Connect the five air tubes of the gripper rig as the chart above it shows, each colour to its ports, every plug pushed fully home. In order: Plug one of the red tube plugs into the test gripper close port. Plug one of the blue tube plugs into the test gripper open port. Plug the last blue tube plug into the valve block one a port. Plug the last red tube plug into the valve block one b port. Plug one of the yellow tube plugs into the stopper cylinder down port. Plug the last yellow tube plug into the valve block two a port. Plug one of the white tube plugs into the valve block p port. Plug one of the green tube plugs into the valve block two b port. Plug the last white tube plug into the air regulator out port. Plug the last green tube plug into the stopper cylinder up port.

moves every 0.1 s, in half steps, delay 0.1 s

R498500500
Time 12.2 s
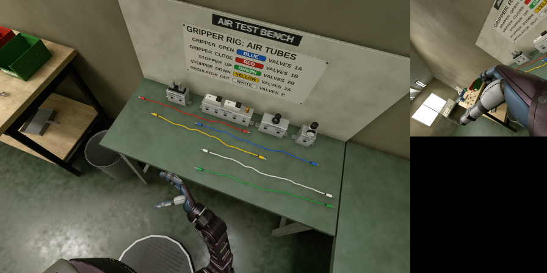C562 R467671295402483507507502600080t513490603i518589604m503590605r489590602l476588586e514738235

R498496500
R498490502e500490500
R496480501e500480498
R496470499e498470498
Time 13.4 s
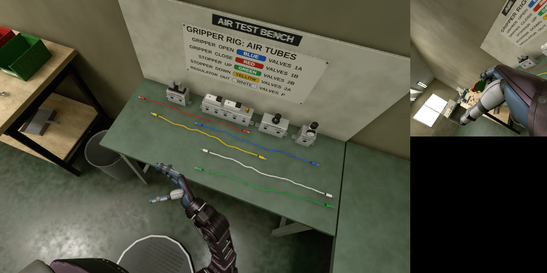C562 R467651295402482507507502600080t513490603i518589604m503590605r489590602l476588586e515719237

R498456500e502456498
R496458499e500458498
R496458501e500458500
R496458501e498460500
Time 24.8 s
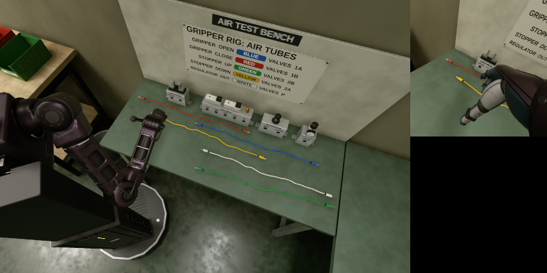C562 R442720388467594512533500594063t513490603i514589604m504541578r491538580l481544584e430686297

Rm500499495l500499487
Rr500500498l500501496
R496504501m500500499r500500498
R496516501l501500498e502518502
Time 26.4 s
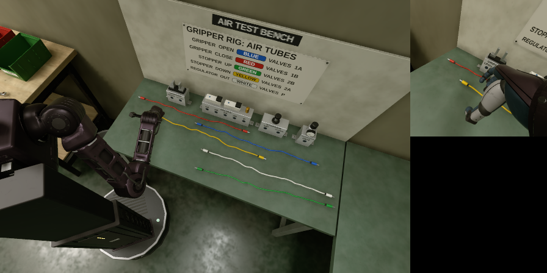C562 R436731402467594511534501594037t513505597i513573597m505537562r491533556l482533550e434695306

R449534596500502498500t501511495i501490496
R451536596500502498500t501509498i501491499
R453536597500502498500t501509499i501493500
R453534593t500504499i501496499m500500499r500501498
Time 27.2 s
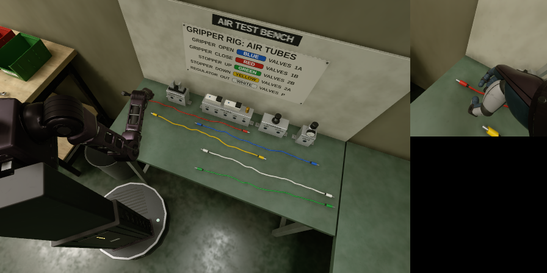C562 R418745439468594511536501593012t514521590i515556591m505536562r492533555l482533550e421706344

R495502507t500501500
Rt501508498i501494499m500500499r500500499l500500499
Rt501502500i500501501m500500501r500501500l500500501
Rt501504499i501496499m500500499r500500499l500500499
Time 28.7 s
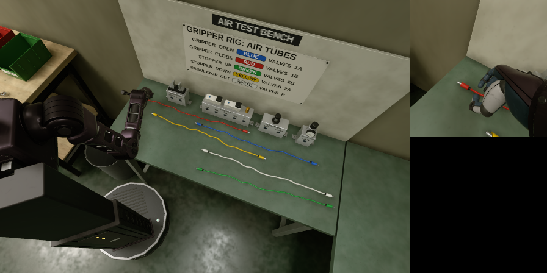C562 R417746440468594512536501593008t515524590i515554592m505537562r492534556l482533550e419706346

R492554549
R496568532
R498560512
R500540502
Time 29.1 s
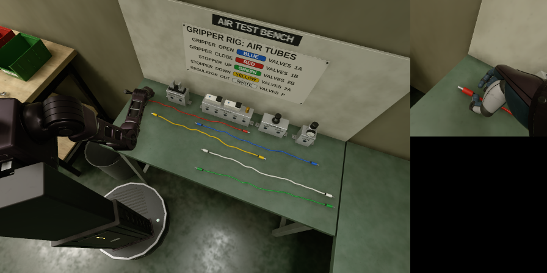C562 R415757450468594512536500593008t515524590i515554592m505537562r492534556l482533550e417705356

R498520498
R498508498
hold
hold
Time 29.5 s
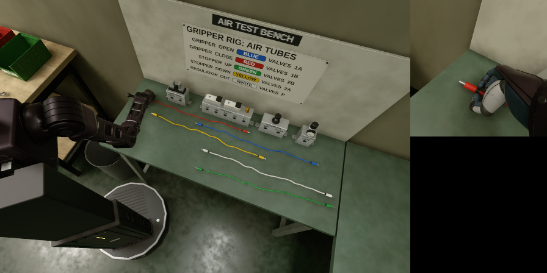C562 R415762450468594513536500593008t515525590i515554591m505537562r492534556l482533550e417704358

Rt500504501i501496501
hold
Ri500495500
Rt499502500i500495500
Ri500495500
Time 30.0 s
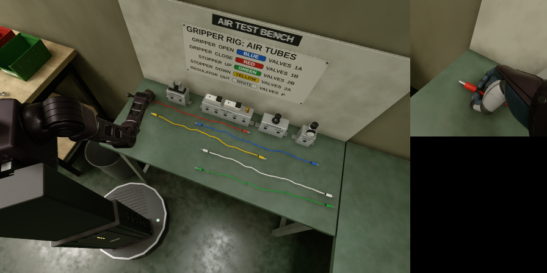C562 R415762450468594513537500593003t515528590i515550592m505537562r492534556l482533550e417704358

Rt499497500i500495500
Rt499500499i500499499
Rt500505497i501496497m500500498r500500498l500500498
Rt501509496i501494496m500500497l501500498
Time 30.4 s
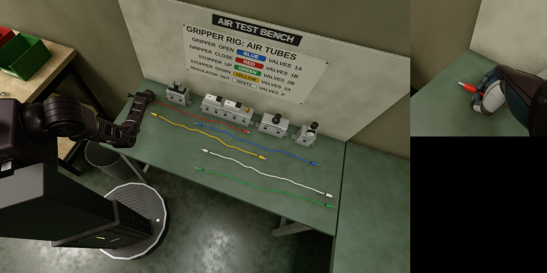C562 R416762450468594513537500593001t515527590i516546592m505537562r492534556l482533550e417704358

Rt501509497i502492496r500500497
R498492498m500500497l501500498
R498476500500502502500r500500498
R500460500500510508500t500506498i498494497m500500497r500500498l500500498
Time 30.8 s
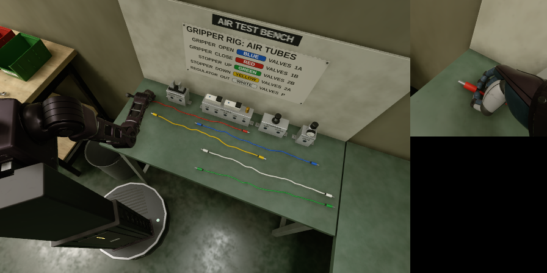C562 R415762450468594512536500593000t515529590i518545591m505537559r492534553l483533548e417704358

R503450494501520516500t500504499i497497499r500500498l500500498
R508452489502526521500m500500497r500500498e501504476
R516462483502528521500t501505498i501495498r500500498l500501498e514504472
R525470476500530520500m500501498r500501498e521502467
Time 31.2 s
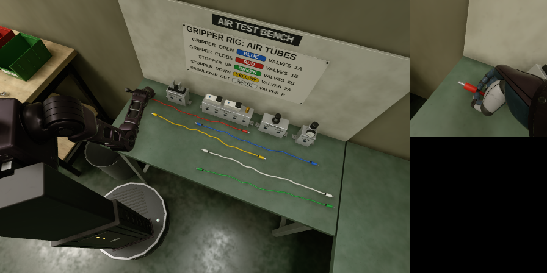C562 R416753449460590518548504588000t514529590i516546592m506537556r492533551l482533546e416705354

R532478470500532522500t501505498e521502463
R533486468500530520500l500501499e521502463
R533492468498530520500r500501499e513502466
R533494466499532518500e504502468
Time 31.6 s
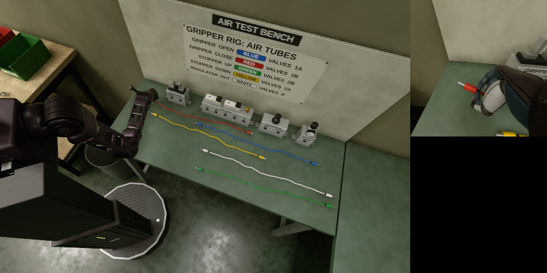C562 R422748444452583528565513575000t514529590i516546592m506538554r492534549l482534544e420706346

R534496464497532518500e507500467
R536498464495532515500e512498470
R537498465495534513500e514498470
R537500465493534513500e514498472
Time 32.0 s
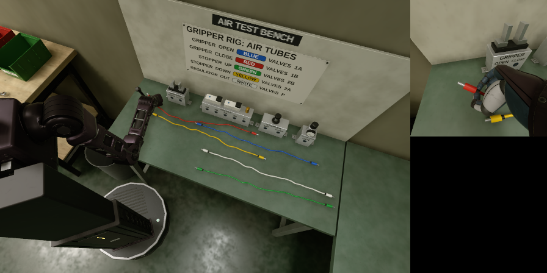C562 R430747437449577538578524557000t514529590i516546592m506538554r492535548l482535544e422706339

R535502466493534513500e513496476
R537502466492534511500e514496478
R537500466490534508500e516496483
R537500466488534508500e511496488
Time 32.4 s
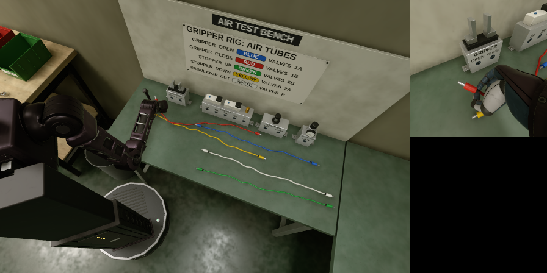C562 R439747429453575547588534534000t514529590i516546592m506538554r492535548l482535544e424705334

R537502466486534508500
R536504470487532506500e500500500
R534504472485532505500e505500505
R539504475483534503500e505500515
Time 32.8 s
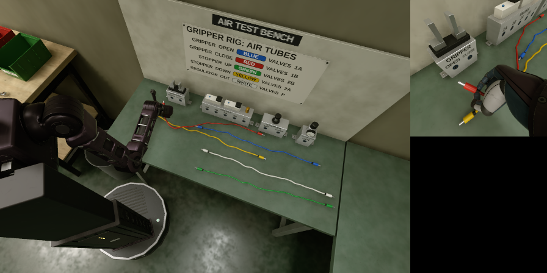C562 R447747423461577551591541509000t514529590i516546592m506538554r492535548l482535544e425705332

R540506483481532502500
R537510497481532502500
R531514516480530500500
R525516529484524501500
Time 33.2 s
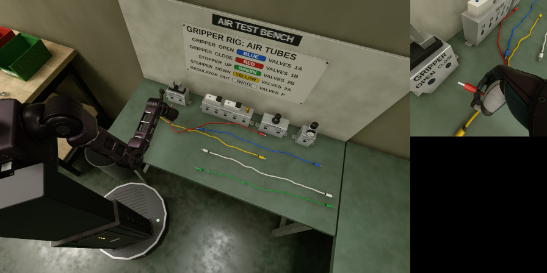C562 R456749419470582549588543481000t514529590i516546592m506538554r492535548l482535544e426705337

R518514532490514500500t501507497i501494497r499501499
R510510524494508499500i501493496
R502504511i501494497m500500499
R500500502t501505498i501495498
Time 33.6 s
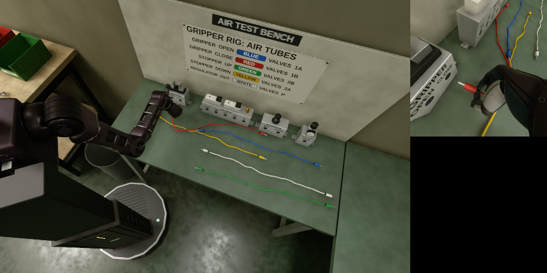C562 R461753425476586545585541467000t514529590i516545592m506538554r491536548l482535543e426704349

Rm500500501
Rm500500501
hold
hold
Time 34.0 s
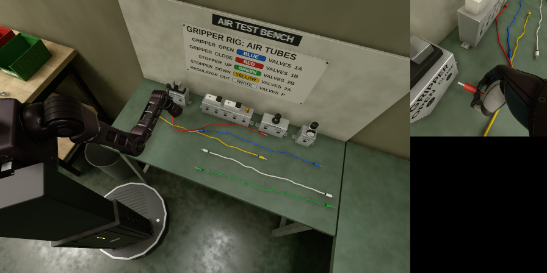C562 R461753425476586544585541466000t514529591i516545592m506538554r491536547l482535543e426704350

R504504509
R509510518
R510508520
R507502516
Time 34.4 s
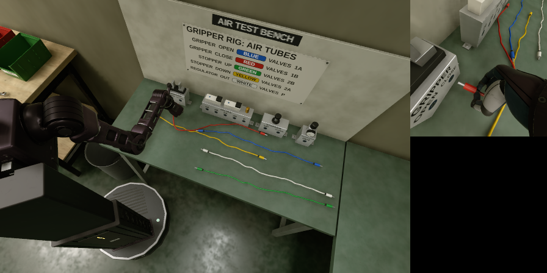C562 R462754427476586544585541466000t514529591i516545592m506538554r491536547l482535543e427703352

R502498509
hold
hold
hold
